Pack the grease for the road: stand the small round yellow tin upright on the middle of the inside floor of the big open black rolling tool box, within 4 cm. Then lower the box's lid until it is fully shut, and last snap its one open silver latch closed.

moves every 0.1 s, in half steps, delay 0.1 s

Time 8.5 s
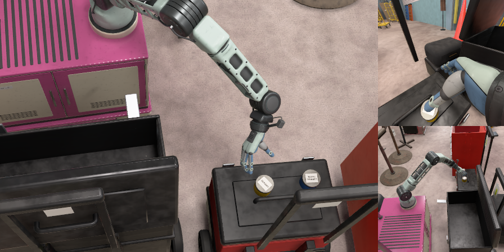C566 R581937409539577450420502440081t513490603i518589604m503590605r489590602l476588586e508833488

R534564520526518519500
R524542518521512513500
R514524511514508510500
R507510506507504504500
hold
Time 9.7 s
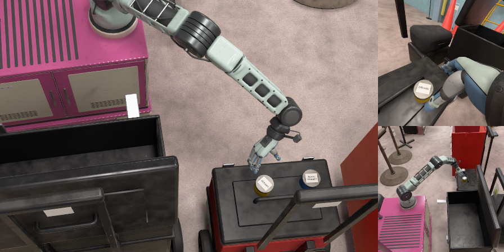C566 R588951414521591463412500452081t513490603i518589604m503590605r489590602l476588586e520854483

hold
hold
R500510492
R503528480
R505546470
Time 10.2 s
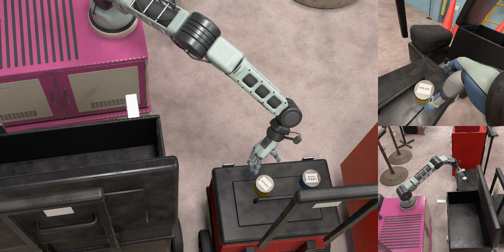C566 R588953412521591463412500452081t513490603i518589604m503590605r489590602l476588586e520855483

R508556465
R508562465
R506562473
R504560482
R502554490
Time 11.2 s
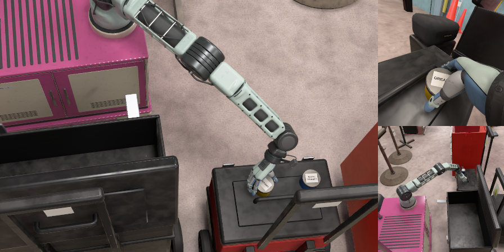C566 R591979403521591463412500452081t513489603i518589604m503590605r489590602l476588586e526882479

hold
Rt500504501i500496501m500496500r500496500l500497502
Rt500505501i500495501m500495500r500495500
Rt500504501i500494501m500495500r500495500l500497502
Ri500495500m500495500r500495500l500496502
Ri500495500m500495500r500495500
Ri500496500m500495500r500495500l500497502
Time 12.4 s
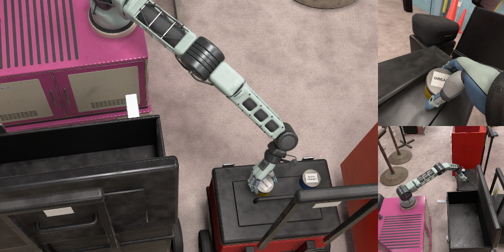C566 R591979403521591463412500452070t513494604i518575605m503577605r490576602l477577591e526882479

Rt500512502i500496500m500499500
Rt501522503i500493500m500497500
Rt501527502i500489500m500494500r500497500
R498494500t500522501i499487500m500492499r500496500
R498474500i499486499m500491499r500495500l500499500
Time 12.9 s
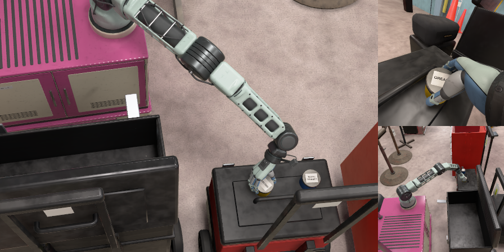C566 R591979403521591463412500452064t514500606i518575605m503577605r489573602l477573592e526882479

R498450501t499517500i499485499m501490499
R497422503
R494404507t499517500r501495500
R487394511
R478394513500502500500
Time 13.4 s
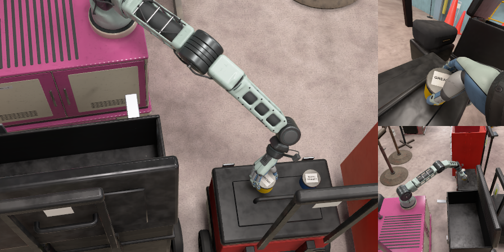C566 R590965403521591463412500452061t513501605i517574605m503576605r489572602l477572592e523871479

R456404514500508500500
R434416517500512500500
R419428520500514500500
R409438519500516500500
R403448520502518500500
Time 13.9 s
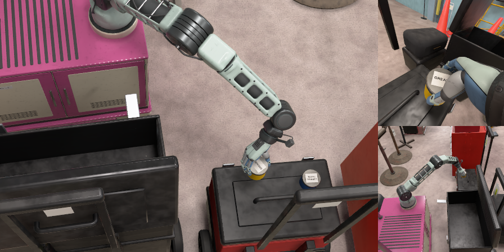C566 R576941407518590461409500459061t513501605i518573605m503575605r489572602l477572592e512846481

R398452521502518500500
R396454521500518500500
R396456521500518500500t498518501i500487500m500492499
R397456519500520500500
R397460517502520500500e441450513
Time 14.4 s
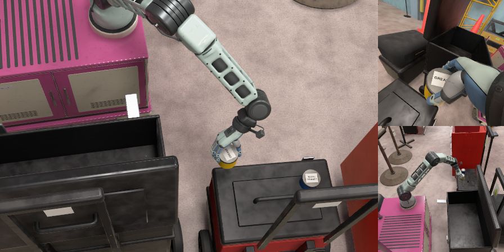C566 R549929413511590459403501474061t513501605i518573605m503575605r489572602l477572592e497826486

R394464512501518502500
R389464508500516502500
R391468507500516500500
R392474503500516500500t501518501
R389478498500514500500
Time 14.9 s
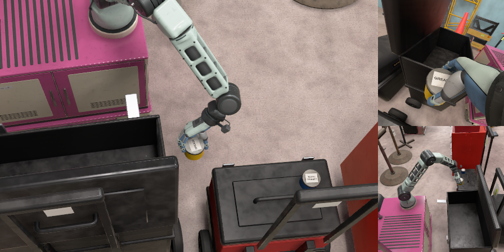C566 R519920416504591458400500491061t511500605i518573606m503576605r489572603l477572592e481812491

R388480496500514500500e446472512
R389484492500514500500
R389488490500512500500
R388492488502512500500
R389496484500510500500
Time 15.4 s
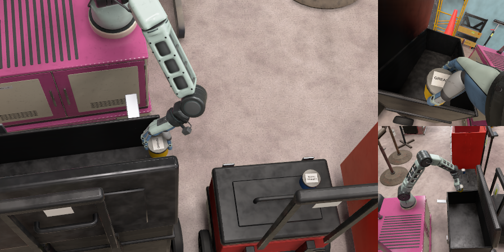C566 R489916414499590457400500504061t512500605i518573606m503575605r489572603l477572592e467805495

R388498479500510500500
R392500480500510500500t502518501i499487499m500493499e456498494
R390502478500510500500e455500489
R388502477500508500500e459502490
R390504478500508500500e462504489
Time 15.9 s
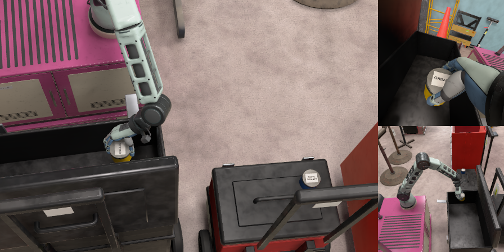C566 R458917408495591458401500514061t513500605i518573606m503575605r489572603l477572592e456803494

R392508478500510500500e462508485
R394520477500510502500e465516475
R404538479498508501500
R424562482500506500500
R442582484500504500500
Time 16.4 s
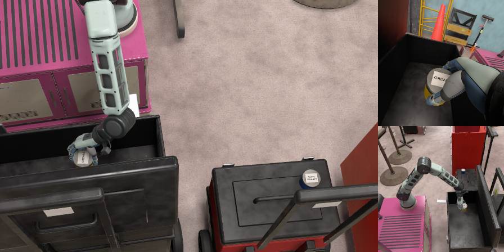C566 R430923402491591459402500522061t513500605i518573605m503575605r489572603l477572592e446807488

R466596488
R483604492
R493604494t499518500e505568437
R495602495e504572439
R493602494e508574442
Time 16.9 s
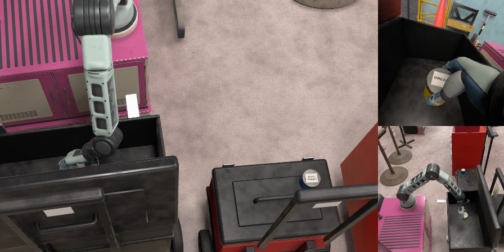C566 R421950398490591459403500523061t513501605i518573605m503575605r489572603l477572592e445823472

R495602495e509578445
R497594495
R497584495
R499572498
R500564498
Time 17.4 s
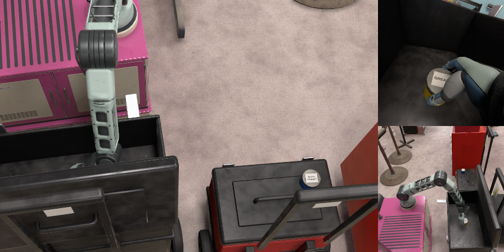C566 R420978396490591459403500523061t512501605i518573605m503575605r489572603l477572592e448843458

R500552498
R499538498
R500520500
R500504502
hold
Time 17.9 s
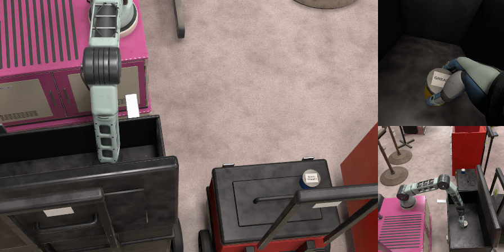C566 R420991395490591459403500523061t512501605i518573605m503575605r489572603l477572592e449854452

hold
hold
hold
R500496500
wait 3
R500500502
R500504502
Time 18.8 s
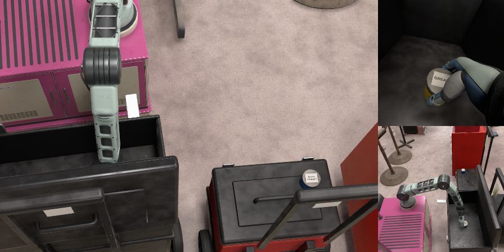C566 R420991395490591459403500523061t512501605i518573605m503575605r489572603l477572592e450854452

R500506500
R500496502
hold
hold
hold
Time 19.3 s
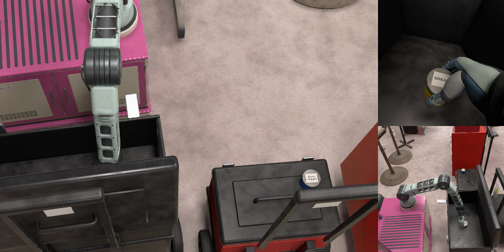C566 R420992396490591459403500523061t512500605i518573605m503575605r489572602l477572592e450855452

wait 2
Rt500518501r501495499
R500500500
R500504500
R500506500
R500496502
hold
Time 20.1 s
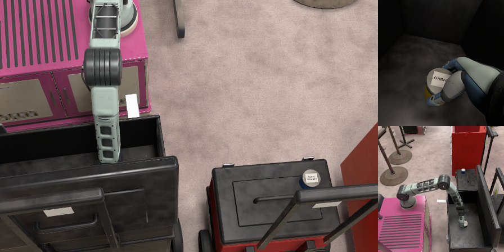C566 R420992395490591459403500523061t512500605i518572605m503575605r490571602l477572592e450855452

hold
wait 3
Rt500510501i499494500m501497500r501497500
Rt500501500i500499500m500499500r500499500
Rt500499500i500501500m500501500r500501500l500501500
Rt500498500i500502500m500503500r500503500
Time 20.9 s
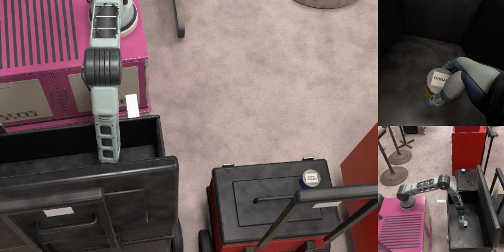C566 R420992396490591459403500523063t512499605i518573605m503575605r490572602l477572592e450855452

Rt500497500i500504500m500504500r500504500l501502500
Rt500494499i500510500m500510500r500511500l500507498
Rt501493499i500514499m500512500r500516500l500511496
Rr500512500l500510496
Rr500507500l500507497
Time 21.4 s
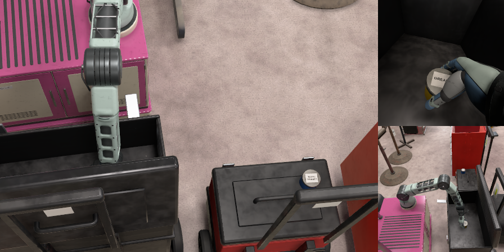C566 R420992396490591459403500523080t512492604i518584605m503585606r489583602l477579590e450855452

Rl499505497
hold
R500496500
R500488500
R500474500l500501500
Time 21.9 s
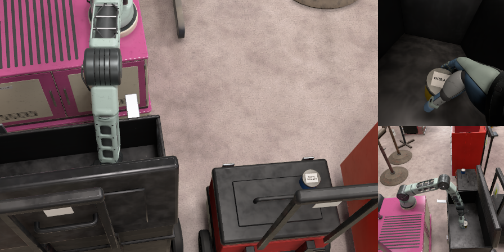C566 R420992396490591459403500523081t513489603i518590604m503590605r489590602l476587586e450855452

R498458501
R497440503
R499420504
R499402506
R498392508e484418550
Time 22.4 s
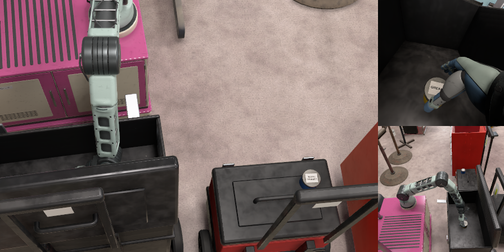C566 R420979396490591459403500523081t513489603i518590604m503590605r489590602l476588586e449844457

R498388508e481418553
R500388508500498500500e487422556
R506390510501494502500e494426558
R511388513502490507500e500430562
R515390514504486509500
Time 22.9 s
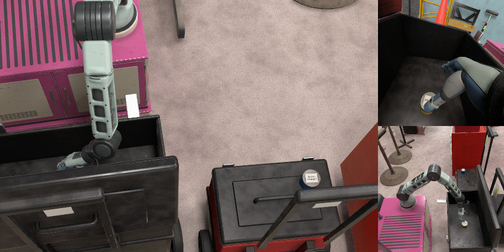C566 R420949398490591459402499521081t513489603i518590604m503590605r489590602l476588586e446821473

R521392515505478512500
R529396517505474515500
R533402518504472517500
R533412518506470518500
R535416519506468518500
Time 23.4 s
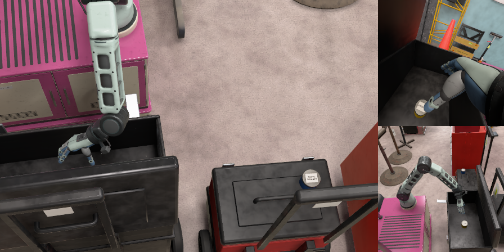C566 R427920402487591460401486500081t513489603i518590604m503590605r489590602l476588586e449804492

R533418518506468518500e501460564
R535418519506468518500
R536420515506470518500
R540420512506468518500
R542420506505468515500
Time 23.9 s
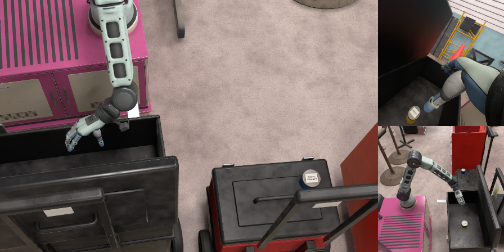C566 R437898407483591461410470470081t513489603i518590604m503590605r489590602l476588586e450793510

R549418501505468515500
R553422494505468514500
R559420487503466513500
R564420482502466511500
R569422477502466509500
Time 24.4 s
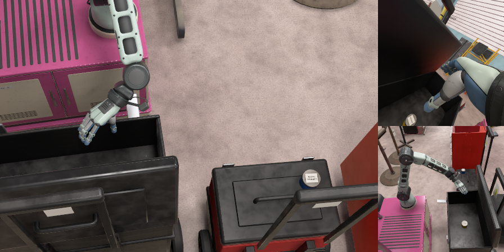C566 R451876406482590460429460442081t513489603i518590604m503590605r489590602l476588586e451788525

R571424472502466509500
R571426468502466509500
R572424466500466508500
R572424466500466508500e497500495
R572426466500468508500
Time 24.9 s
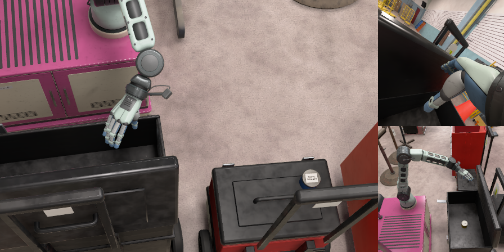C566 R472856397487589457455456422081t513489603i518590604m503590605r489590602l476588586e452786529

R572426466501468506500
R574428466502466507500
R566440458504470507500
R559466444507474506500
R541502440510482502500
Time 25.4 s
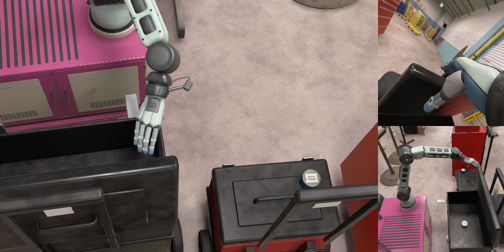C566 R492837387494590456484456412081t513489603i518590604m503590605r489590602l476588586e452788524

R521534445510492500500
R507552461509498498500
R503558478
R498556489
R499546494
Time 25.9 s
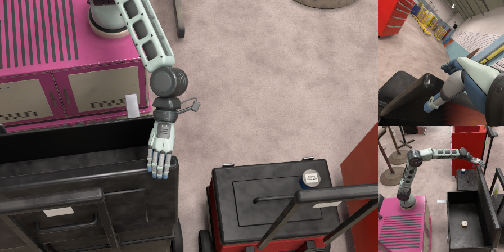C566 R499846374497593463491463407081t513489603i518590604m503590605r489590602l476588586e454795508

R499532496
hold
R498500501
hold
hold
Rl500498501
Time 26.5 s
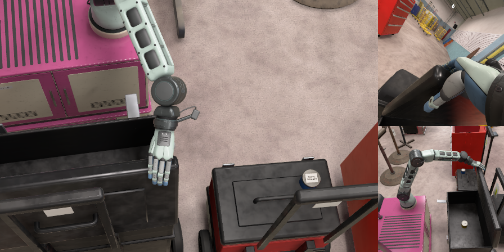C566 R499854373497593463491463408081t513489603i518590604m503590605r489590602l476589585e456796506

hold
hold
R497498503l500497502
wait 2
Rl500498501
Rt500504501i500496501m500498500r500498500
R495498513498502500500t500509501i500492501m500490500r500490500l499499501
R487496530496502501500t500509501i500492501m500490500r500490500l499500500
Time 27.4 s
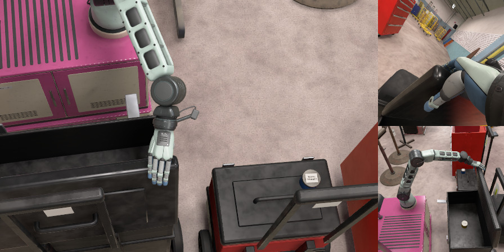C566 R498854373497593463492463408081t513491604i518587605m503589605r489589602l477588586e455796506

R480496551491500502500t499506500i500494500m500495500r500496500l499500500
R476498566489502504500t499503500i500498500r500497500
R479506581486506509500i500499500m500499500l499497502
R483518590484508517500m500498500l499491505
R487530596480512522500i500499500l499491505e499482555
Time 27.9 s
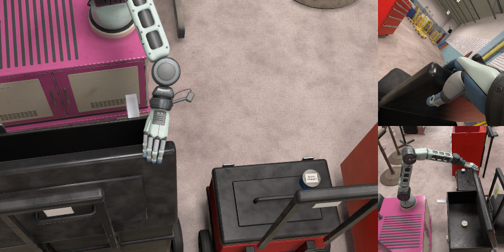C566 R494855389490588454492453412068t512500604i518580605m503581605r490582602l477587586e456789521

R490536594480516524500r500497500l500491504
R491544590480518524500r500497500l500493503
R492550586482520523500l501495502
R490556584483522521500
R489562580481524518500l501499500
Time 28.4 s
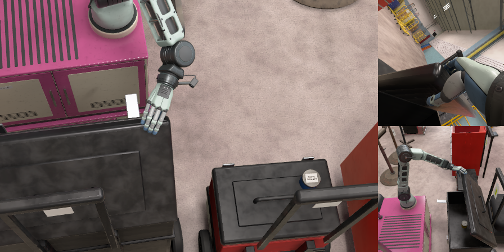C566 R490865411467575443492438422067t512500604i518579605m503579605r489580602l476577591e458786530

R491566574482526516500l500503499
R492570570482528514500l500504498
R491574566483528512500l500505498e555534435
R490578559484528508500e558544428
R487584554484530506500e568554422
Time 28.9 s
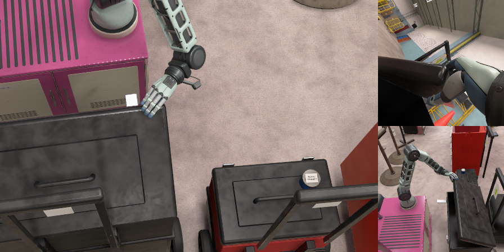C566 R487885432442557442484422439067t512500604i518579605m503579605r490579602l477578591e469792520

R490584549485530505500r500500499
R490586541485530501500r500501500
R492586535484528498500t501500500e593570454
R492578527484524496500e596564478
R493572521487518495500e582560485
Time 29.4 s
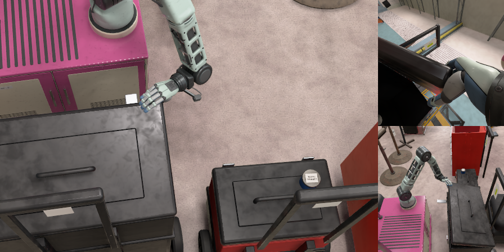C566 R484909444428548451472414457069t511498604i518579605m504581605r490581602l477579590e490809502

R492562515490514491500t503502501m500498500e566550491
R491554510492510490500e547542491
R492544506494506490500t504502501m499496500r499497500
R491536502496504493500t503504501i499497501
R492522500498504493500t502505501m499495500
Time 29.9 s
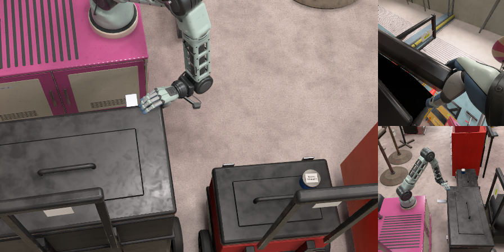C566 R484924448426547452465412467073t513496604i518581605m504582605r490581602l477579590e507822499

R492508498i500496501r499496501
Rt500506502m500495501
Ri500496501m500494501
Rt499505502i500498501m500497501r500499501l499503499
R489500504t499505502i500499501r500500501l499504498
R486504515m499498501
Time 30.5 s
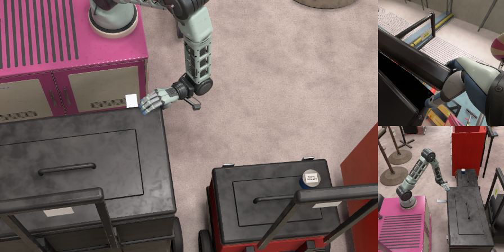C566 R484926449426547452465412468074t514495604i518581606m504581605r489581602l477579590e510825497

R483508519t498506501i499499500r499500500l500502499
R484512517t496509501i499496500m499496500r500501500l500498501
R490512508t499509501i499496500r500501500
R497512503t500498499i500502499m500502499r501500499l500501500
R500512502t500495499i500503500l500504498
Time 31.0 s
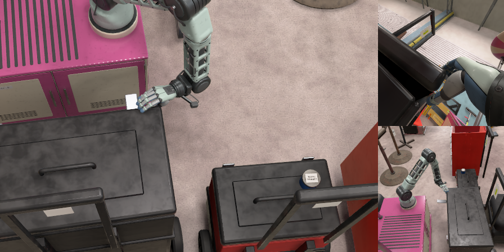C566 R482929452426548453463413468066t513501605i517579606m503579606r489583603l477579590e511826497

R500510502t500494499
R499510504
R498512508
R497514522t500501500e505512495
R494514542e510510500
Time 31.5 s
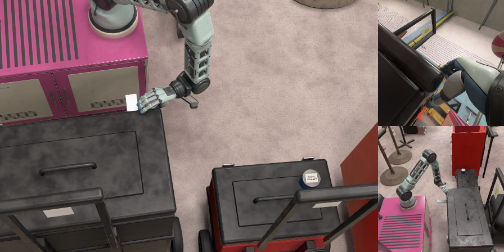C566 R482932453427549453463413468075t513495604i517582606m503582605r490582602l477581589e513829496

R492518560e523516508
R493526572e533526510
R490538568e536540503
R484550558e540554495
R476556541500500500500e536564486
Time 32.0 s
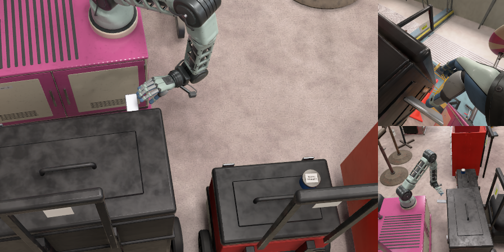C566 R480940469427549453463413468073t512496604i517582606m503582605r490582602l477581589e519836497

R469556528e530566478
R454542512e512552474
R443518499e494528472
R445490491
R456468487
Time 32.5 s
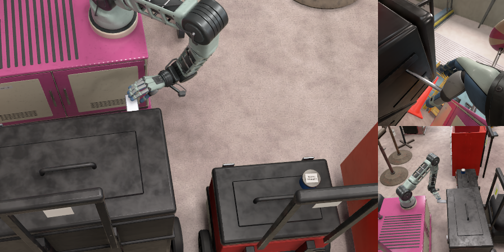C566 R470952475427549453463413468073t512496604i517582606m503582605r490582602l477581589e525850491

R475450486
R492442484e464436512
R499438477t500503501e459432515
R503440470e459436517
R505448462t499504501
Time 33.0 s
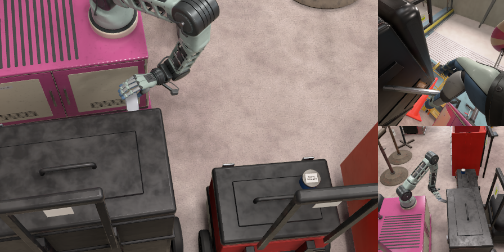C566 R464940470427549453463413468075t513494604i517582606m503582605r490582602l477581589e516837493

R506458456
R506466458
R505474462
R502486476t501502500
R500494492
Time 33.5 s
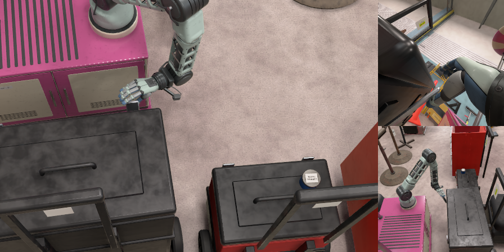C566 R466929459427549453463413468073t511496605i517582606m503582605r490582602l477581589e508825496

hold
Rt502502500
Rt502500501i500501500m500502501r500502500l500503499
R499498498502498499500t502493499i500507498m500508500r500505500l500506497
R499496496509496496500t502492499l499506497
R498496493516492494500t503492498i500505499r500505500
